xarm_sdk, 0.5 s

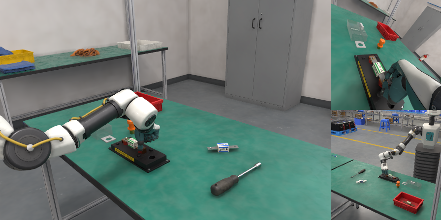R 578 -387 41, 4 16 -99, 90 41 10, 0, tips 17 36 107, 18 58 109, 7 43 74, -10 40 66, -21 39 59. Base. Camera -122 -950 513, 78 51 -35, 53 -84 -4
arm.set_servo_cartesian([577.8, -386.9, 40.6, 174.0, -7.6, 115.4])
arm.set_gripper_position(0)
arm.move_thumb(17.4, 35.9, 106.7)
arm.move_index(18.2, 57.8, 108.5)
arm.move_middle(6.6, 43.5, 73.8)
arm.move_ring(-9.9, 40.0, 65.6)
arm.move_little(-21.5, 39.1, 58.9)
base.move(0.0, 0.0, 0.0)

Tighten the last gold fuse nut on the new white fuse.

arm.set_servo_cartesian([580.0, -387.3, 40.5, 172.3, -5.9, 127.5])
arm.move_thumb(17.4, 37.4, 104.0)
arm.move_index(19.5, 52.7, 105.8)
arm.move_middle(6.6, 43.7, 71.1)
arm.move_ring(-9.9, 40.0, 62.7)
arm.move_little(-21.4, 39.0, 57.3)
base.move(0.0, -0.1, 0.0)
